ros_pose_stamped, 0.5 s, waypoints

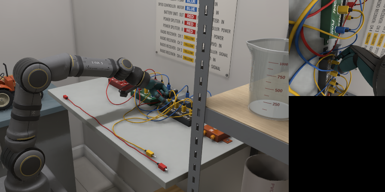R 581 -70 38, 27 -68 -68, 94 35 2, 3, tips 12 30 104, 13 54 106, 6 38 53. Base. Camera -134 -864 511, 56 73 -39, 80 -61 0
pose: {position: {x: 0.5812, y: -0.0702, z: 0.0380}, orientation: {x: 0.528, y: 0.750, z: -0.220, w: 0.333}}
gripper: {position: 0.0032}
thumb: {thumb_x: 0.0116, thumb_y: 0.0301, thumb_z: 0.1039}
index: {index_x: 0.0129, index_y: 0.0538, index_z: 0.1059}
middle: {middle_x: 0.0056, middle_y: 0.0380, middle_z: 0.0527}
base: {forward: 0.0000, left: 0.0000, turn_left: 0.000}

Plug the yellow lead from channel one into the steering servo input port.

pose: {position: {x: 0.5738, y: -0.0596, z: 0.0907}, orientation: {x: 0.529, y: 0.749, z: -0.221, w: 0.333}}
gripper: {position: 0.0092}
thumb: {thumb_x: 0.0125, thumb_y: 0.0249, thumb_z: 0.1039}
index: {index_x: 0.0129, index_y: 0.0558, index_z: 0.1049}
middle: {middle_x: 0.0056, middle_y: 0.0364, middle_z: 0.0589}
base: {forward: 0.0000, left: -0.0001, turn_left: 0.000}
